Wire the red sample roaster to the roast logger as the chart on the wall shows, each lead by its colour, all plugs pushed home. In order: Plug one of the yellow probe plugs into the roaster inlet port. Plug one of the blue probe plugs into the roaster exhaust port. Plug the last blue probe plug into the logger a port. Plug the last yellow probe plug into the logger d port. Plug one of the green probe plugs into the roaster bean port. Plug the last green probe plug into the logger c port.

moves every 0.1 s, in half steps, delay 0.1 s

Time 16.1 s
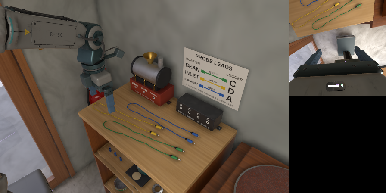C539 R456616394500600500562501422110e417528320

hold
B504500506
B515500521
B527501540
R502502505 B535502553
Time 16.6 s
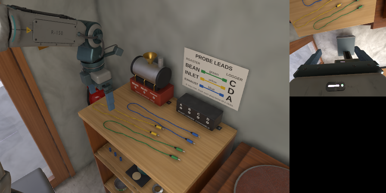C539 R455616398500600501565501424110e418528322

B537502555
B533501546
B523501531
hold
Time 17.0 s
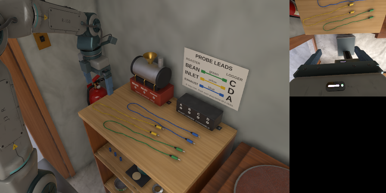C539 R450617416500600500576500435110e425528336

R500498496
hold
hold
hold
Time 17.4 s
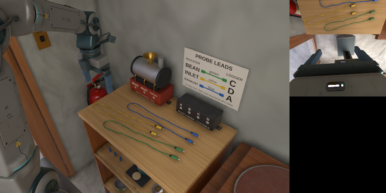C539 R449616417500600500577500436110e426528338

hold
R503502499500500500460
R514516504500502500460
R525532509501506498460
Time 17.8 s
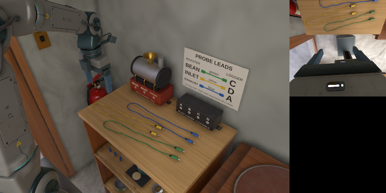C539 R450617417500600500576500435083e426528338

R536544514504516495460
R541552516507526494460
R539552515508532492485
R538548513506534492500
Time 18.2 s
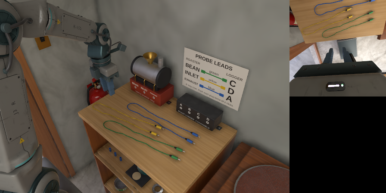C539 R458627420503600503566500425025e428529344

R538544513507534490500
R538544513507534490500
R538546513507534490500
R538546513505534489500
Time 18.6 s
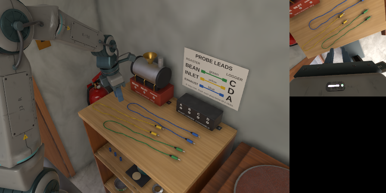C539 R466637423511599506544500410025e429532351

R538544513505534489500
R538544513505532489500
R539544511502534490500
R539546511500534489500
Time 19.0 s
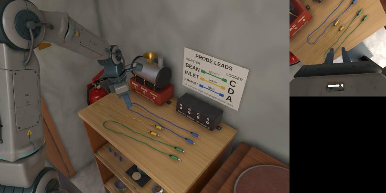C539 R474647426520598504520500402025e430535360

R537546510501534487500
R537544510501534487500
R538544508500534489500
R537546510500532489500
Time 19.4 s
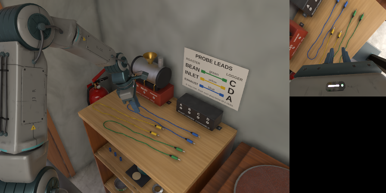C539 R483657428529596498494500400025e429542372

R537544510499532488500
R537544510499534488500
R536546507496534489500
R538548508496532489500
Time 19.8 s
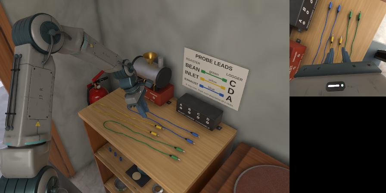C539 R491667430535593489468500405025e428552386

R543554511497528492500
R547560512498522495500
R543554511
R533540510499502497500
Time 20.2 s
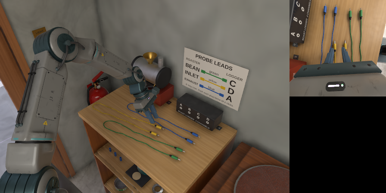C539 R500680432536591479451500413025e431566398

R517522506
hold
hold
hold
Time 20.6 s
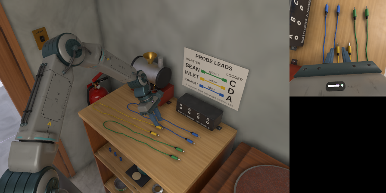C539 R504684433537590479451500413025e434572401

hold
R499510502502502501492
R499520502502504501500
R500526500500506500500
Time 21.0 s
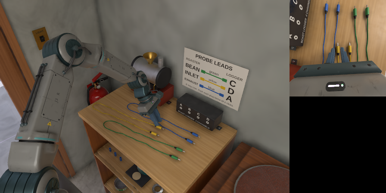C539 R504685434536591479450500414017e434573401

R498528499
R498524499500502500500
R499516502
R500508500
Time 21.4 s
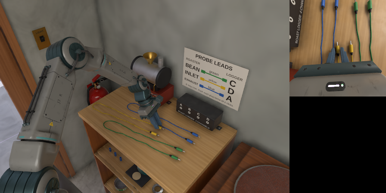C539 R503690434536591478447500415017e434577404

hold
R498502499500500500483
hold
R500500500
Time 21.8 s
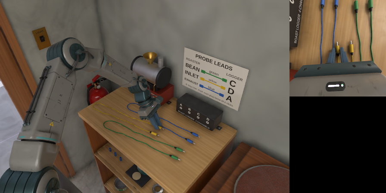C539 R503691434536591478447500415011e434577404

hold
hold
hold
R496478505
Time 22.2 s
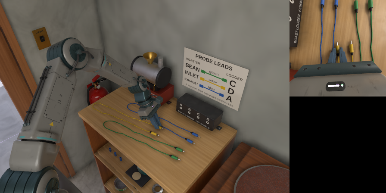C539 R503691434536591478447500415011e435577404

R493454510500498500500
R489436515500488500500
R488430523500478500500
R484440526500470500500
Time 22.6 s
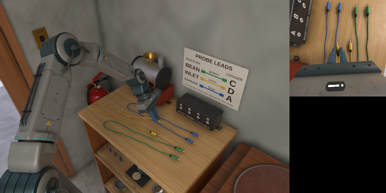C539 R502681436537591481453501412012e433572401

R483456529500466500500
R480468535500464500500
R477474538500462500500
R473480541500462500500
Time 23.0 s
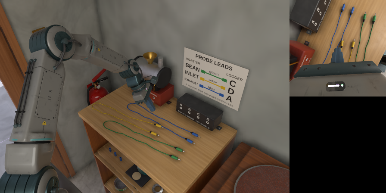C539 R497671444541591491477501403000e430564396

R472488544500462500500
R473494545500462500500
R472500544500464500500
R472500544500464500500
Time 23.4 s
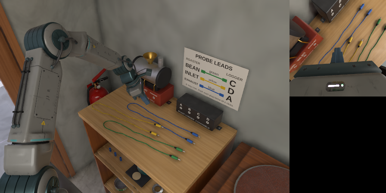C539 R491669453542591503506500400000e428561394

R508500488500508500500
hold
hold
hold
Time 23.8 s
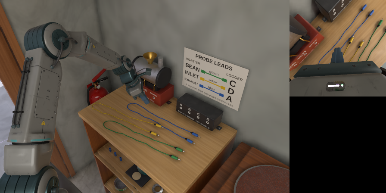C539 R492669453542591503506500400000e428561394

hold
R506506492500506500525
R512512483500514500500
R514518478500522500500
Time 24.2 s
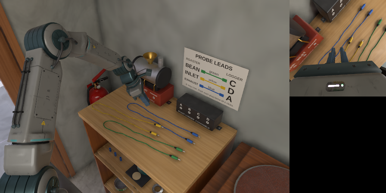C539 R492670452542591502503500400025e428561394

R518520475500528500500
R519520473500534500500
R517522472500534500500
R517522472500534500500
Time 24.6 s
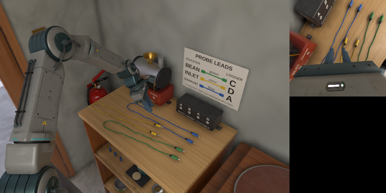C539 R496674446541591492481500402025e429565397

R517522472500534500500
R519522471500532500500
R519524471500528500500
R520526470500516500500
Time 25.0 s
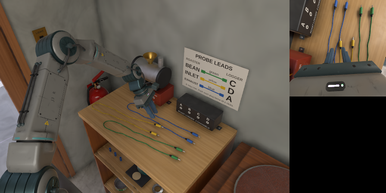C539 R500679440538591482457500410025e430570400

R521526472
R514514482
R505504494
hold
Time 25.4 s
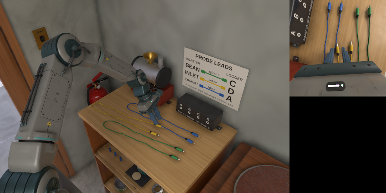C539 R503684435537591481453500412025e433572401

hold
R500508500498500499492
R500518500
R502526501
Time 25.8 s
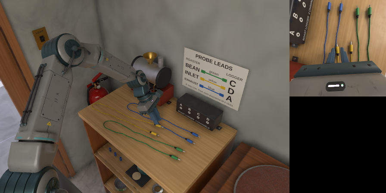C539 R503685435538590480453500412017e433573402

R502526501
R500522500
R500514500
R500508500
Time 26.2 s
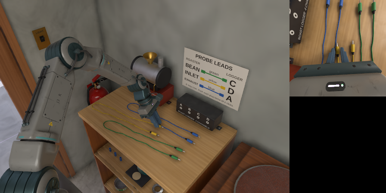C539 R503690435538590480453500412017e433577404

hold
hold
R500500500499500502483
hold
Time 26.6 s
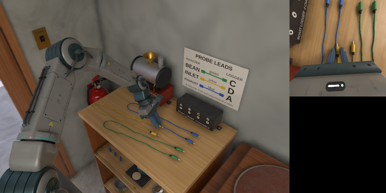C539 R503690435538590480453500412017e434577404

hold
hold
hold
hold
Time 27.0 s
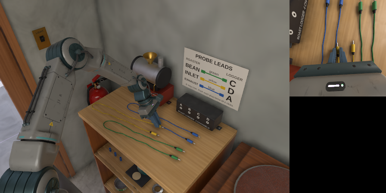C539 R503690435537591480453499412010e434577404

R498480505
R493458510500498500500
R489438515500490500500
R487432520500480500500
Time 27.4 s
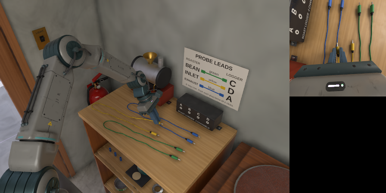C539 R502684437537591480454499411010e433575403

R486440527500472500500
R483454528500466500500
R481466533500464500500
R477472538500464500500
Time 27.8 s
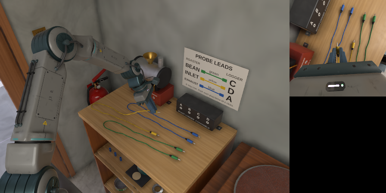C539 R499672443541591489476500403010e430566397

R475480541500464500500
R472488542500464500500
R472494544500464500500
R469498545500464500500
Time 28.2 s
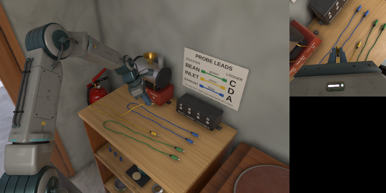C539 R493669452542591501503499400010e429562394

R472500544500466500500
R470502543502466501500
R470502543502464501500
R470502543500464500500
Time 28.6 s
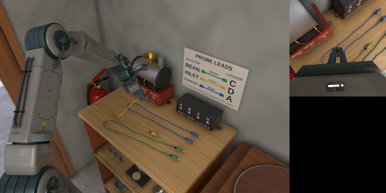C539 R486669462540591512529500404010e429561394

R472504544500464500500
R472506544499464502500
R473510545499464502500
R478516545502466501500
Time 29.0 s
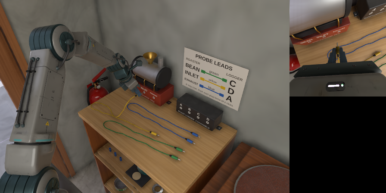C539 R480670472535591522554499416010e431562394

R486532551502470501500
R496546553500476500500
R506550540500486500500
R511542525
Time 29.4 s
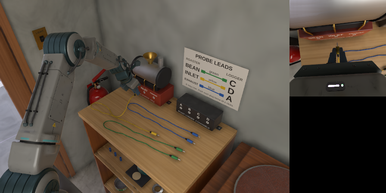C539 R478678482530591529570499429010e437569399

R509522509
R504508502
hold
hold
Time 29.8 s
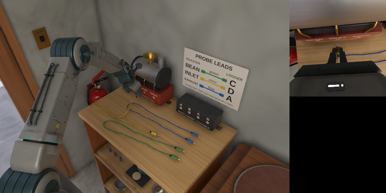C539 R479682484530591530571500429010e439574402

R502500501
R504498500499500502500
R506498501
R508498501499500502500
R507500503
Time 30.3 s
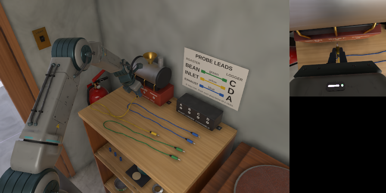C539 R480682485529591529571500429010e440575401

R506500505
R508500506
R508500508
R508500508
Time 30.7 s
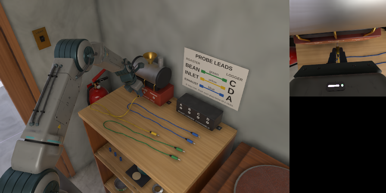C539 R482682486529591529571500429010e441576402

R509498509
R511500509
R511500509
R509500509
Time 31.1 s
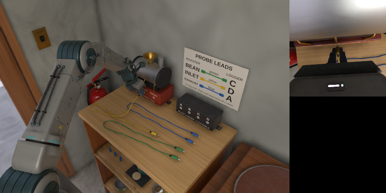C539 R483682487528591529571500429010e443578402

R510500511
R512500512
R512500512
R510500511
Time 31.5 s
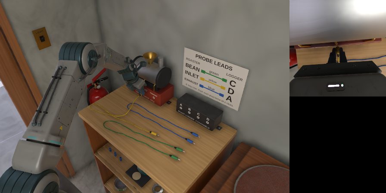C539 R484682488528592528571500429010e444579403

R510500511
R512500512
R501502503500500500500
R502500501503500499500
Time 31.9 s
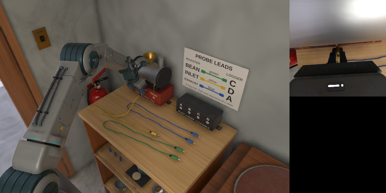C539 R484682488528592527571500429010e444580403

hold
R504500502501500498500
hold
hold
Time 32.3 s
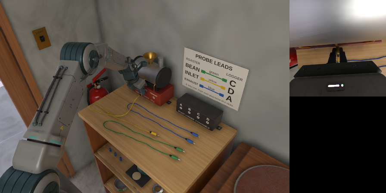C539 R484682488528592528571500429010e444579403

R504500502
R500500500502500496500
R499500497
hold
